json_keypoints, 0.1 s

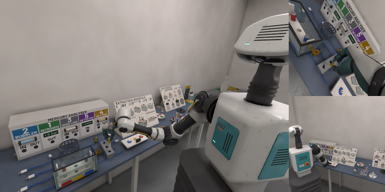R 458 -429 141, -5 -7 -100, 83 -56 0, 8, tips 15 34 124, 24 57 125, 6 57 125, -10 43 56, -22 42 51. Base. Camera 404 301 685, -19 -93 -33, -98 18 7
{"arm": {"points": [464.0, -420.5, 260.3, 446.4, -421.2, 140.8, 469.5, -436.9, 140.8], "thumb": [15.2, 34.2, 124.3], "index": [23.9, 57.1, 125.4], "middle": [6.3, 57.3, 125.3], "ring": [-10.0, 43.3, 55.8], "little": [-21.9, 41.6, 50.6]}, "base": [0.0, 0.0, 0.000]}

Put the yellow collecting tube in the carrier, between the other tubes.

{"arm": {"points": [465.0, -419.8, 263.7, 450.7, -422.7, 144.2, 467.3, -434.0, 144.1], "thumb": [16.2, 45.0, 121.2], "index": [22.7, 51.2, 123.4], "middle": [5.6, 51.3, 122.4], "ring": [-10.1, 43.5, 55.6], "little": [-20.9, 41.5, 51.0]}}
